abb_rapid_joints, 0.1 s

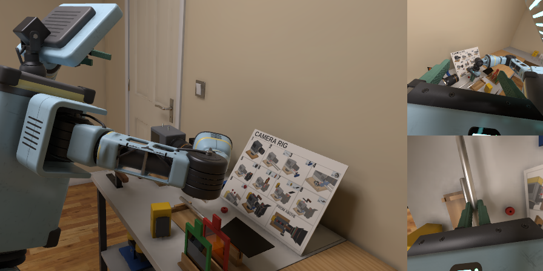R joints 90 65 -80 107 -90 71 -33, 465 -303 935, 8 28 -96, 95 -30 0, 14. L joints 104 41 -33 143 -102 64 41, 311 38 1366, 44 -89 -15, -90 -43 -9, 110. Torso joints 470. Base. Camera -363 -989 1474, 74 60 -29, 64 -76 6
T_ROB_R: MoveAbsJ [89.9,65.2,-80.3,107.2,-90.3,71.5,-32.6], vmax, fine, tool0;
T_ROB_R: g_MoveTo 13.9;
T_ROB_L: MoveAbsJ [103.8,40.5,-32.7,142.7,-102.3,63.8,41.4], vmax, fine, tool0;
T_ROB_L: g_MoveTo 110.0;
Set_torso [470.0];
Set_base [0.0,0.0,0.0];

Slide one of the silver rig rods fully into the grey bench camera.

T_ROB_R: MoveAbsJ [90.9,58.4,-80.1,102.3,-91.3,72.5,-30.7], vmax, fine, tool0;
T_ROB_R: g_MoveTo 0.3;
T_ROB_L: MoveAbsJ [103.5,40.6,-32.7,142.8,-102.4,63.7,41.4], vmax, fine, tool0;
